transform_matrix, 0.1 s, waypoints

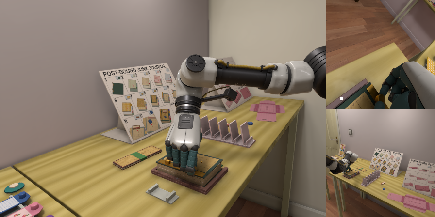R 485 -339 813, 0 -1 -100, 36 93 -1, 3, tips 18 33 105, 18 59 107, 6 43 72, -10 40 64, -21 39 58. Base. Camera 587 124 1092, -9 -96 -25, -99 10 -5
matrix: -0.935 0.356 -0.005 0.485 0.356 0.934 -0.008 -0.339 0.002 -0.009 -1.000 0.813; gripper: 0.003; thumb: 0.018 0.033 0.105; index: 0.018 0.059 0.107; middle: 0.006 0.043 0.072; ring: -0.010 0.040 0.064; little: -0.021 0.039 0.058
base: 0.000 0.000 0.000

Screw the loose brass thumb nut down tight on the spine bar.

matrix: -0.531 0.847 -0.003 0.483 0.847 0.531 -0.003 -0.340 -0.001 -0.004 -1.000 0.813; gripper: 0.000; thumb: 0.019 0.039 0.103; index: 0.019 0.052 0.104; middle: 0.006 0.043 0.068; ring: -0.010 0.040 0.061; little: -0.020 0.040 0.055
